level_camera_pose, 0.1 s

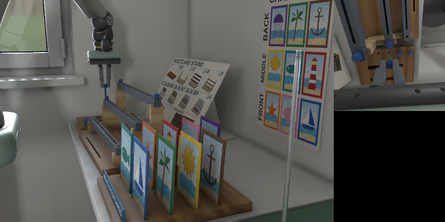R -226 162 1178, 0 100 0, -93 0 -36, 12. Base. Camera 348, 0 22 98, 100 0 0
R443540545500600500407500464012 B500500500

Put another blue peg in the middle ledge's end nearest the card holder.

R447533535500600500407500464000
